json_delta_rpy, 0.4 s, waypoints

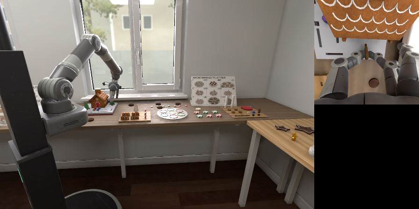R 597 374 82, -12 24 -96, 71 70 8, 2, tips 0 -14 175, 30 94 176, 0 11 178, -30 94 176. Base. Camera -187 -871 505, 71 62 -32, 66 -76 -1

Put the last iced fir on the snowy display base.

{"arm": {"position": {"x": -0.3, "y": -0.2, "z": -0.4}, "rotation": {"roll": 0.1, "pitch": -0.1, "yaw": 0.0}, "grip": 0.06, "thumb": {"thumb_x": 0.0, "thumb_y": -3.5, "thumb_z": 0.0}, "index": {"index_x": 0.0, "index_y": 0.5, "index_z": -0.4}, "middle": {"middle_x": 0.0, "middle_y": 3.9, "middle_z": 0.3}, "ring": {"ring_x": 0.0, "ring_y": 0.1, "ring_z": -0.1}}}
